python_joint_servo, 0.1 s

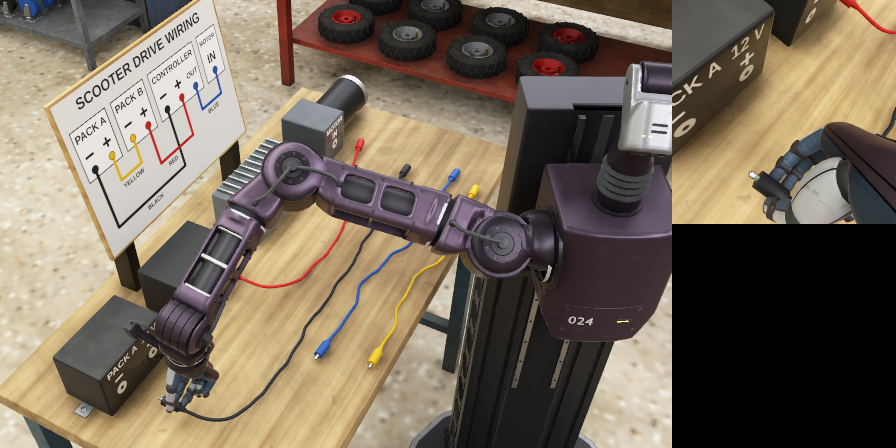R joints 48 113 -80 86 -80 67 0, 183 -645 51, 43 -35 -83, -79 31 -53, 12, tips 13 29 104, 20 52 105, 5 53 105, -9 36 47, -18 35 43. Torso joints 604. Base. Camera 863 -374 1072, -73 -2 -68, -2 100 0
arm.servo_j([0.841, 1.981, -1.404, 1.505, -1.390, 1.162, 0.004])
arm.gripper.move(0.012)
arm.move_thumb(0.013, 0.029, 0.104)
arm.move_index(0.020, 0.052, 0.105)
arm.move_middle(0.005, 0.053, 0.105)
arm.move_ring(-0.009, 0.036, 0.047)
arm.move_little(-0.018, 0.035, 0.043)
torso.move(0.604)
base.move(0.000, 0.000, 0.000)

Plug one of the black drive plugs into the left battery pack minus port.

arm.servo_j([0.890, 1.962, -1.464, 1.408, -1.265, 1.137, -0.063])
arm.gripper.move(0.000)
arm.move_thumb(0.014, 0.039, 0.100)
arm.move_index(0.019, 0.047, 0.103)
arm.move_middle(0.005, 0.049, 0.103)
arm.move_ring(-0.009, 0.035, 0.047)
base.move(0.000, 0.000, 0.001)
